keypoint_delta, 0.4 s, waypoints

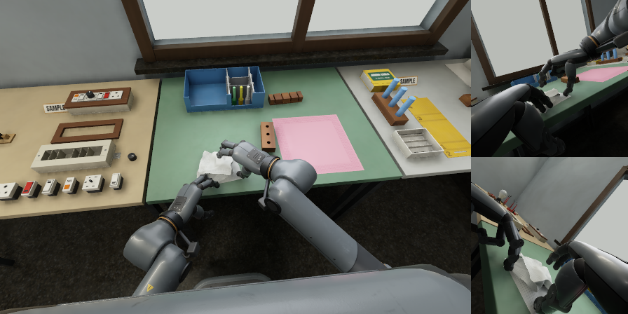R -13 545 351, -40 85 34, -64 -53 56, 65, tips 17 6 123, 27 87 125, 6 87 124, -13 40 67. L -69 581 251, 47 82 34, -7 42 -91, 64, tips 17 -7 124, 27 -86 125, 6 -88 124, -13 -40 67. Base. Camera 1363, 0 82 57, 100 0 0

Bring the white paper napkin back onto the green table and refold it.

R515504502504503496497498503t499495499i500500500m500500500r500500500 L500504502501497501500503494t500499500i500500500m500500501r500500500 B500500500
